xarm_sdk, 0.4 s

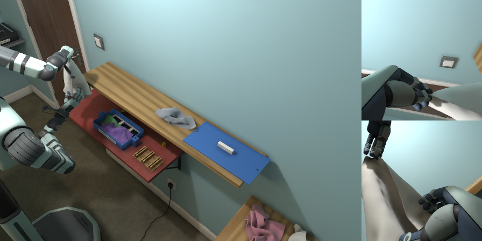R 448 134 1158, 68 69 26, 58 -72 39, 58, tips 12 4 104, 17 75 105, 3 75 105, -11 75 102. L 474 139 1351, 20 69 -69, -83 -26 -49, 0, tips 12 -40 104, 19 -45 106, 4 -35 104, -10 -38 102. Base. Camera -49 -1132 2116, 53 50 -69, 69 -72 1
right.set_servo_cartesian([447.7, 134.4, 1158.2, 56.2, -62.0, 166.2])
right.set_gripper_position(616)
right.move_thumb(12.5, 3.7, 104.4)
right.move_index(17.5, 74.6, 105.2)
right.move_middle(3.3, 74.8, 105.0)
right.move_ring(-10.6, 75.2, 102.3)
left.set_servo_cartesian([474.3, 138.7, 1350.6, -144.5, 31.6, -52.5])
left.set_gripper_position(0)
left.move_thumb(12.3, -39.7, 104.5)
left.move_index(18.9, -45.4, 106.5)
left.move_middle(3.6, -34.9, 103.6)
left.move_ring(-10.4, -38.1, 101.8)
base.move(0.0, 0.0, 0.0)

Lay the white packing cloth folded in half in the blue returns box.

right.set_servo_cartesian([458.6, 135.1, 1158.5, 56.3, -62.0, 166.2])
right.set_gripper_position(618)
right.move_thumb(12.7, 3.6, 104.4)
right.move_index(17.5, 74.8, 105.2)
right.move_middle(3.3, 75.0, 105.0)
right.move_ring(-10.5, 75.4, 102.3)
left.set_servo_cartesian([474.4, 138.7, 1350.6, -144.5, 31.6, -52.4])
left.move_thumb(17.4, -73.6, 84.2)
left.move_index(15.3, -21.1, 93.8)
left.move_middle(4.7, -28.8, 99.7)
left.move_ring(-10.4, -38.7, 101.6)
